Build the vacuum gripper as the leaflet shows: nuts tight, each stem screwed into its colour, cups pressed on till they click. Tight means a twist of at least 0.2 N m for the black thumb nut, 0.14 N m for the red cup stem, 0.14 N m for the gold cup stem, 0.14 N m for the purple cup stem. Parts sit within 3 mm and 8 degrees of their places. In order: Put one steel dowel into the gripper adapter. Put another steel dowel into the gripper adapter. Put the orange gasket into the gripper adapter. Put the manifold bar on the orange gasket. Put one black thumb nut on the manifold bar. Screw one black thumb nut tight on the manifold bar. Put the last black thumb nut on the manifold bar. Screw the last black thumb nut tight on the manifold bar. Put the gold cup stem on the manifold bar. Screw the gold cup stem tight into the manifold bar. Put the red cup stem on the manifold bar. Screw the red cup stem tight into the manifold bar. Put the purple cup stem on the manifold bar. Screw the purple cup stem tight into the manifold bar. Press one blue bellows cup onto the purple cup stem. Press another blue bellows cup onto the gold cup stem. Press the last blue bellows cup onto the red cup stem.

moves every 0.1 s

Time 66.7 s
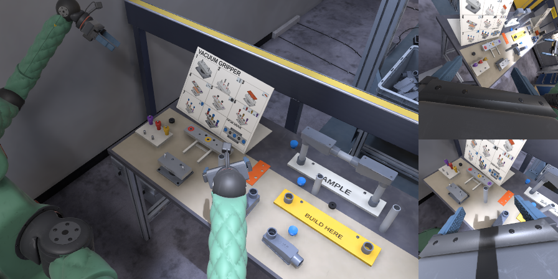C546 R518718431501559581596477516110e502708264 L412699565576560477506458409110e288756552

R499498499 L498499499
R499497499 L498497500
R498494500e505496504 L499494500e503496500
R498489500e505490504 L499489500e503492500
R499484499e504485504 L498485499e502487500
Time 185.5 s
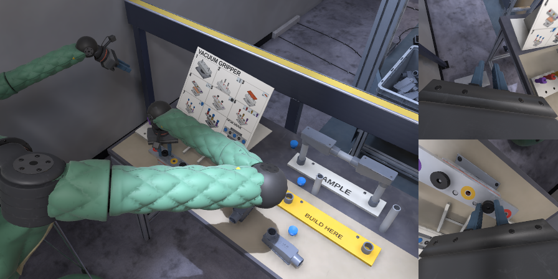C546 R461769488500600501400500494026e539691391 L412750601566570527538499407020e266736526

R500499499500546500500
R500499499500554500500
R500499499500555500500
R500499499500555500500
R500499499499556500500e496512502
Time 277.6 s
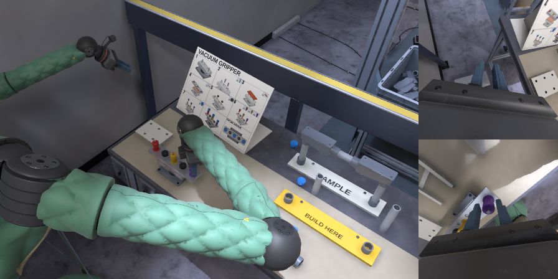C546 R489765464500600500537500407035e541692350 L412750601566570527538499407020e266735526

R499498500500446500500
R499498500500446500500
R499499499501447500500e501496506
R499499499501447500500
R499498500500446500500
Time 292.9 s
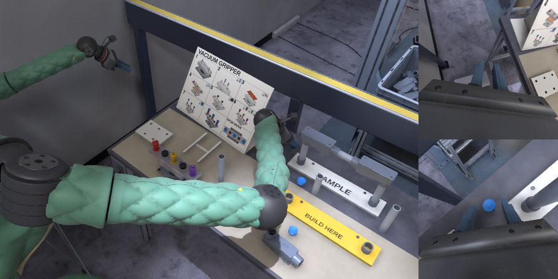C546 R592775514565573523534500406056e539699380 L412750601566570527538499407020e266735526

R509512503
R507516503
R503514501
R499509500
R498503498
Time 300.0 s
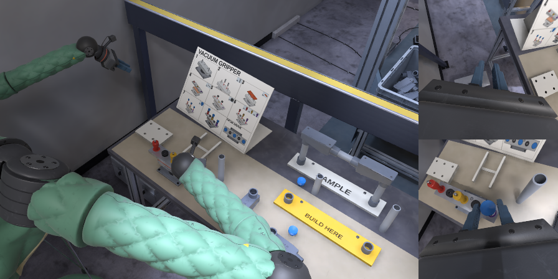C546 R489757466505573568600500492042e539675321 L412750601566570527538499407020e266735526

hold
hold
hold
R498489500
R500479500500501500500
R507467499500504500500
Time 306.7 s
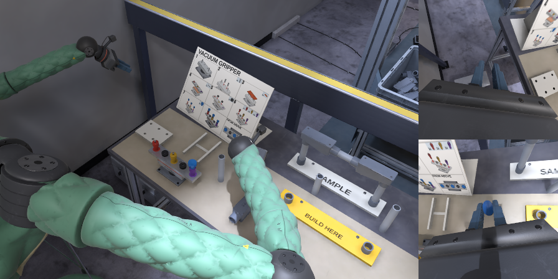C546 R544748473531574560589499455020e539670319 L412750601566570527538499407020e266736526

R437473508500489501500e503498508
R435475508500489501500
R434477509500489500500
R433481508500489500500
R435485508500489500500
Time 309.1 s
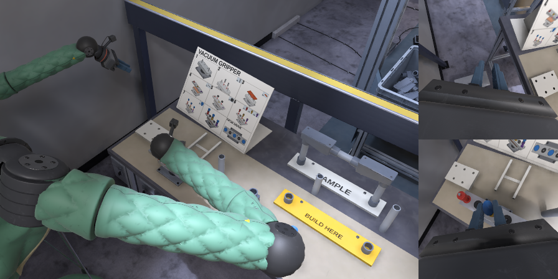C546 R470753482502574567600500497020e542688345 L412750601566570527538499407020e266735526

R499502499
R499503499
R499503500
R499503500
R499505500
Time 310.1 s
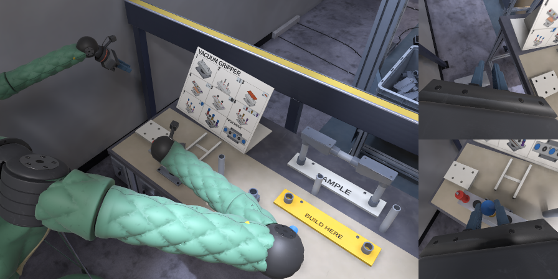C546 R470755482502573568600500497028e542689344 L412750601566570527538499407020e267736526

R499497499500500500490
R499498499500500500490
hold
hold
R498499500499500500500
hold
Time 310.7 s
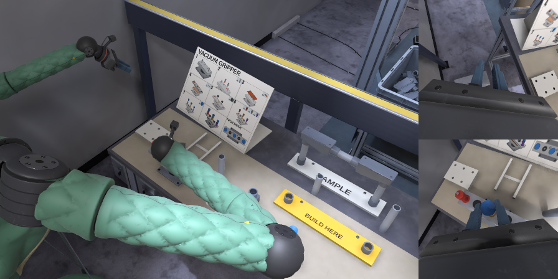C546 R470755482502574567600500497030e542689345 L412750601566570527538499407020e266735526

R498500499499500500500
R499502499
R499504499
R499505499
R499505499
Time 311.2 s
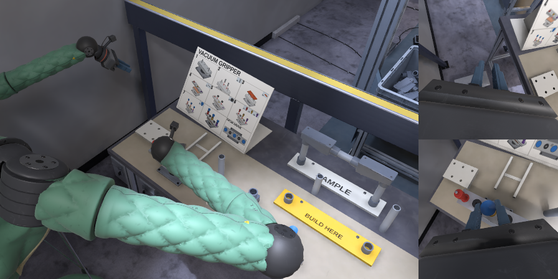C546 R470756482502574567600500497030e541689345 L412750601566570527538499407020e266735526

R499506499
hold
hold
R499501499
R499498499
R498497499
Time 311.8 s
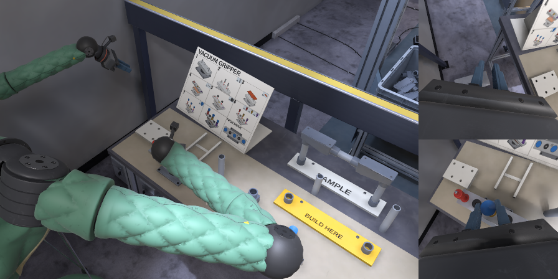C546 R470756482502574567600500497030e541690345 L412750601566570527538499407020e267736526

hold
hold
hold
R499498499500500500512
R499499499
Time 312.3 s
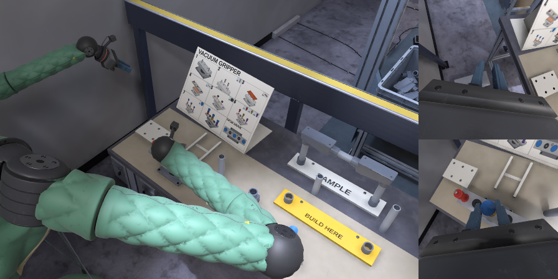C546 R470756482502574567600500497033e541690345 L412750601566570527538499407020e266735526

hold
hold
hold
hold
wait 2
R498489500
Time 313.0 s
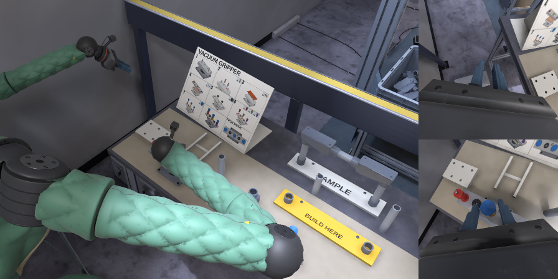C546 R470756482502575567600500497042e541690345 L412750601566570527538499407020e266735526

R500479498
R511471492499503500500e503482491
R524469484498507500514e502475481
R538475474498509500500e498471466
R547486466497510500500
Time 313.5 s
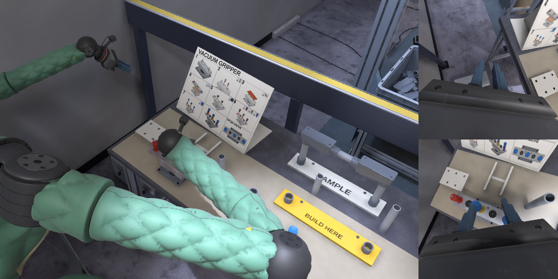C546 R483744474508576564599500487056e542679334 L412750601566570527538499407020e266735526

R553495463497511500500
R555502463497511500500
R554507464497510501500
R552509464497510501500
R552511464498511500500
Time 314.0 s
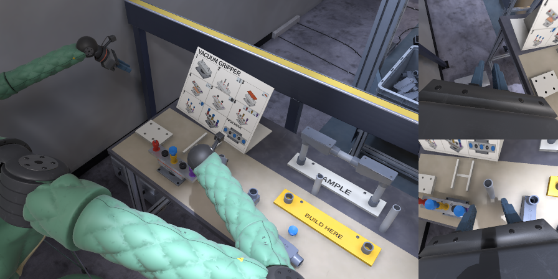C546 R512746454519580557595500468056e535665309 L412750601566570527538499407020e267735526

R551513464498511500500
R552515464497511501500
R550516465497511501500
R552518464497511501500
R550519465497510501500
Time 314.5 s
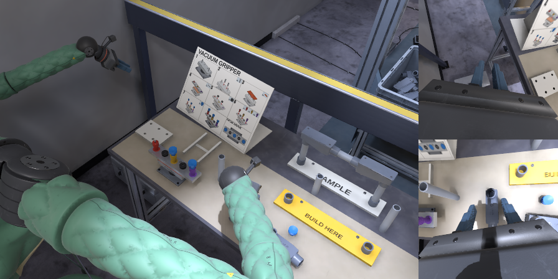C546 R540756435528583549586500450056e528655295 L412750601566570527538499407020e267735526

R550520464497510501500e495498492 Le505501501
R549521464498511501500
R549521465498511501500
R547524466498511501500
R541522471498509501500
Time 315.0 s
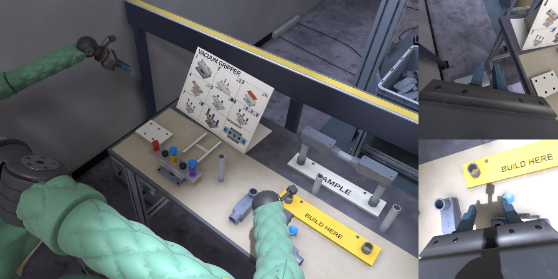C546 R567769417534585539575500434056e526653291 L412750601566570527538499407020e267735526

R532519476498506501500
R522516483499503500500
R513512490
R505505495
R500500498
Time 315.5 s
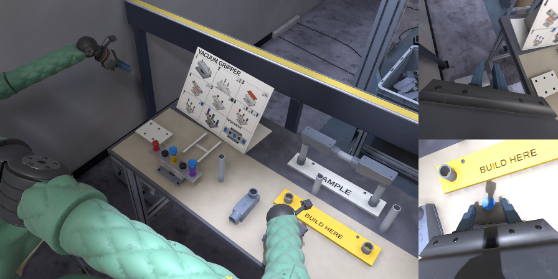C546 R576776411535586537573500431056e526654292 L412750601566570527538499407020e266735526

hold
hold
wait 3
R502506504500500500486
R505513507
R504517506
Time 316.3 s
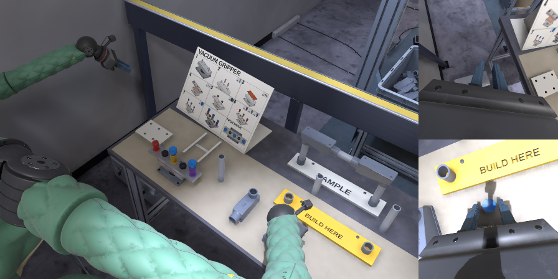C546 R577779413535586537573500431042e528656295 L412750601566570527538499408020e266735526

R501514502
R499508500
R498502499
R498499499
hold
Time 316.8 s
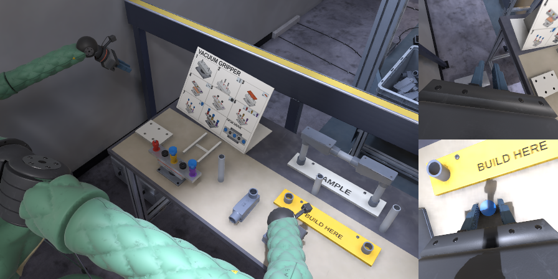C546 R578784413535586537573500431042e529658297 L412750601566570527538499407020e266735526

hold
R499498500500500500460
R499498500500500500460
R499498499500500500460
R498498499500500500469
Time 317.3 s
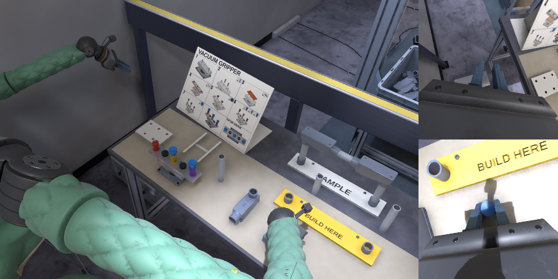C546 R578784413535586537573500431026e529658297 L412750601566570527538499407020e266735526

hold
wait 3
R499498500
hold
hold
R496488501500499499500
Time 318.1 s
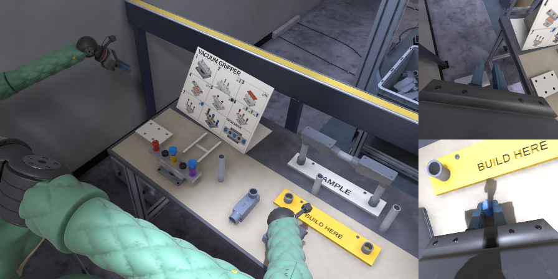C546 R578784413535586537573500431020e529658297 L412750601566570527538499407020e266735526

R491477505500497499500
R480467513500493500500
R468463521500490500500
R459464527500489500500
R454466530500488501500
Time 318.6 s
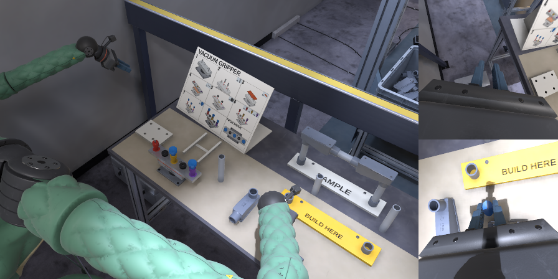C546 R565768422530586541581499441020e527654293 L412750601566570527538499407020e266735526

R452469532500488501500
R450471533500488500500
R449475533500488500500
R449476533500488500500
R447477535500488500500
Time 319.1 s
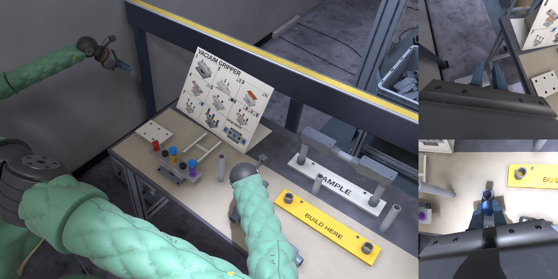C546 R539754439520586546592499461020e529656297 L412750601566570527538499407020e267735526

R448479534500488501500
R447480535500488501500
R447481534500488500500
R447484534500488500500e517520538
R447486534500488500500e516522544
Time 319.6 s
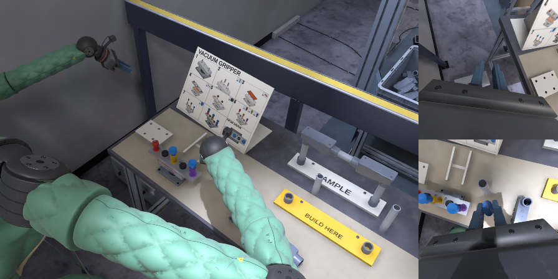C546 R512745457510587549598500481020e536665311 L412750601566570527538499407020e267735526

R442485538501487500500e517524550
R443489536500488500500e515525556
R445491536500488500500
R445494535500488500500
R444497535500487501500
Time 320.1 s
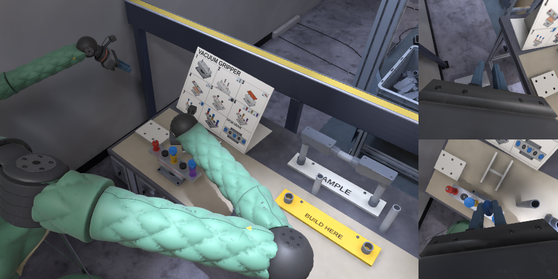C546 R483740476498587550600500504020e543678338 L412750601566570527538499407020e267736526

R444501535500488501500e504525567
R445507534500488500500e500526568
R449512532501489500500e496526563
R456519526501490500500
R469523519500493500500
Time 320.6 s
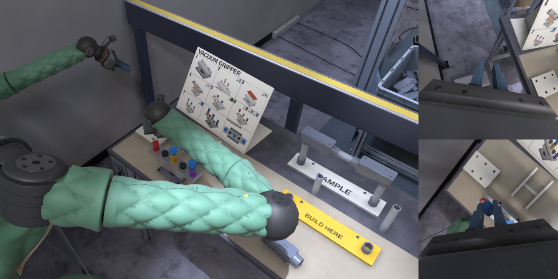C546 R456746494487587549597500525020e542691369 L412750601566570527538499407020e266736526

R482522510500496500500
R492518504
R497509499
R499502499
hold
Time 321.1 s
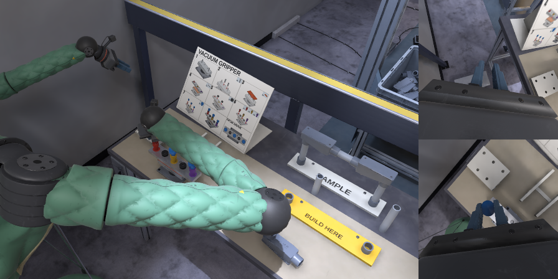C546 R451754497486587548596500528025e540697375 L412750601566570527538499407020e266736526

hold
hold
hold
R500499499
R500499498
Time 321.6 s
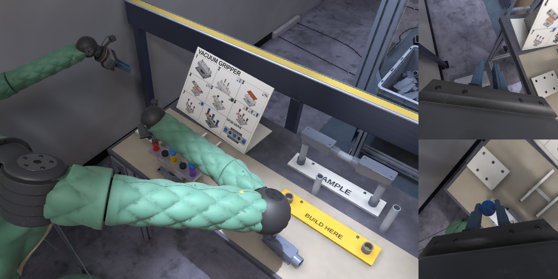C546 R451754497486587548596500528029e540697375 L412750601566570527538499407020e266736526

hold
R500499499
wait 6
R499500499
R499502499
R499503500
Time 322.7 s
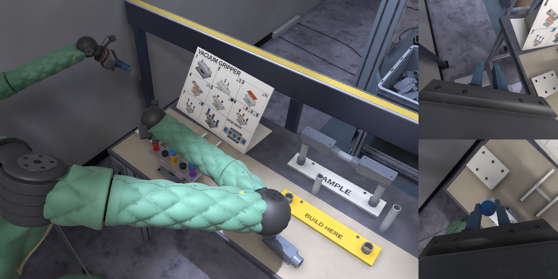C546 R451755497486587548596500528030e540697375 L412750601566570527538499407020e266736526

R500503500
R500503499
R499504499
R499504499
R499504499
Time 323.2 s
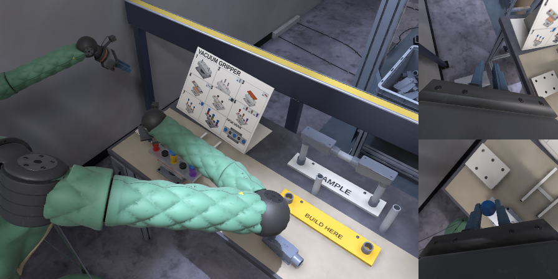C546 R451757497486586548596500528030e540698374 L412750601566570527538499407020e266736526

R500505499
R500505499
hold
hold
R499501499
R499498499e500497506
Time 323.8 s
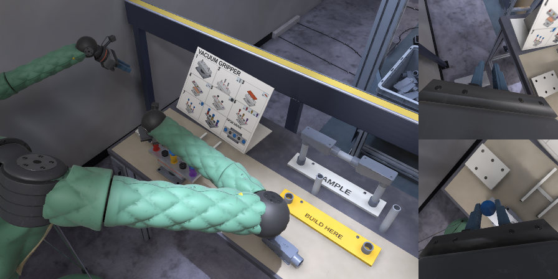C546 R451757497486586549596500528030e540698374 L412750601566570527538499407020e267736526

R499497499
hold
hold
R499498499500500500512
R499499499
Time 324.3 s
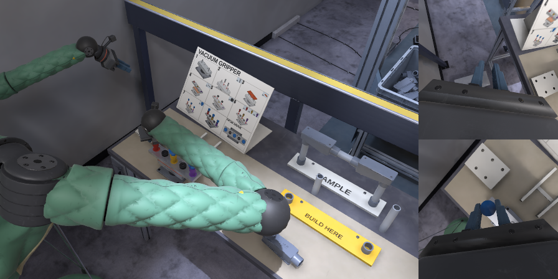C546 R451757497486587548596500528038e540697375 L412750601566570527538499407020e266735526

hold
hold
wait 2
R500490499
R500480498
R503470493
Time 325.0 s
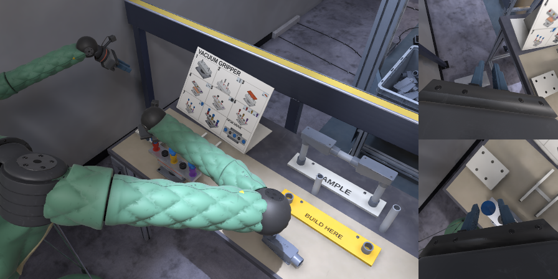C546 R451753497486587548596500528042e540696375 L412750601566570527538499407020e266735526

R508464487500500500528
R516458479e508473476
R522457470e508468464
R525461465e506470454
R527466464e503473449
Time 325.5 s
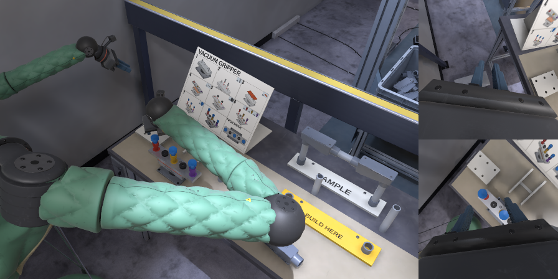C546 R461733485486586548596500528070e544682357 L412750601566570527538499407020e266735526

R525475466e499476454
R522482470
R515490479
R511494485
R505497492
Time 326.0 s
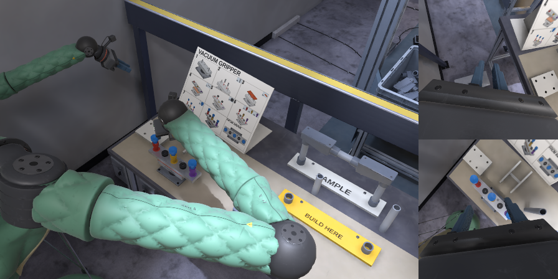C546 R472725471486586548596500528070e543672336 L412750601566570527538499408020e266735526

hold
R498499500
hold
hold
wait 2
R498499500
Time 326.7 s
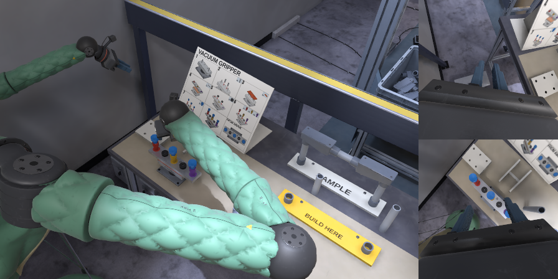C546 R472725470486587548596500528070e543671335 L412750601566570527538499407020e267735526

hold
hold
R498498499
hold
hold
hold
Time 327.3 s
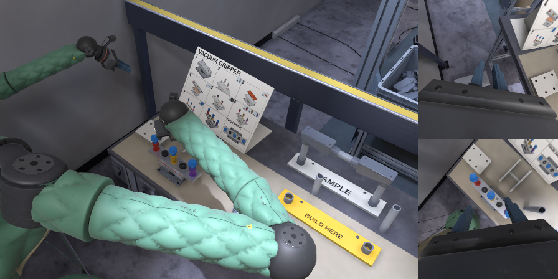C546 R472725470486587548596500528070e543672335 L412750601566570527538499407020e267735526

hold
hold
hold
hold
hold
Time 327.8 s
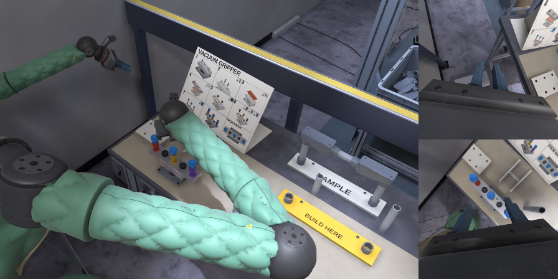C546 R472725470486587548596500528070e543672335 L412750601566570527538499407020e267735526

done
